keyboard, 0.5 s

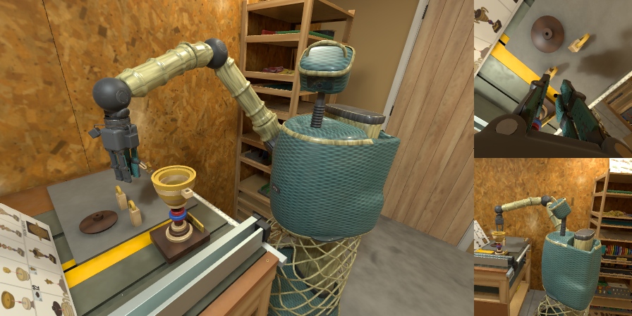R -320 324 573, 0 100 0, 33 0 95, 23. Base. Camera 1401, 2 41 91, 100 -4 0

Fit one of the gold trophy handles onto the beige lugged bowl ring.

> a10 f41 w4 e20
